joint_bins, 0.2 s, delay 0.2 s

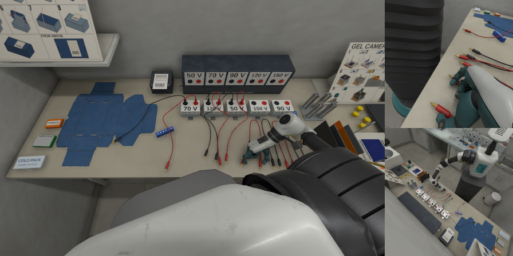R joints -22 51 72 -83 85 90, 164 -364 9, -44 16 -89, 34 94 0, 43, tips 16 7 118, 15 86 119, 7 43 74, -10 40 66, -21 39 60. Torso joints 429. Base. Head -20 60. Camera 53 -29 714, 46 -17 -87, -34 -94 0

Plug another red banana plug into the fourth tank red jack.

121 130 126 140 117 129 82 129 130 126 129 125 125 128 128 128 128 128 128 128 128 128 128 128 128 128 128 128
